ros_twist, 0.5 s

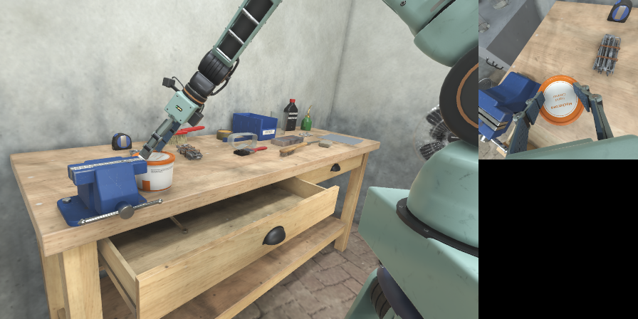R 532 -435 994, 58 -6 -81, -12 -99 -1, 75. Camera 299 264 1195, -1 -96 -29, -100 -1 9

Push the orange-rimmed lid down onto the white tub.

twist: {linear: {x: 0.000, y: -0.001, z: 0.061}, angular: {x: 0.00, y: 0.02, z: -0.01}}
gripper: {position: 0.117}
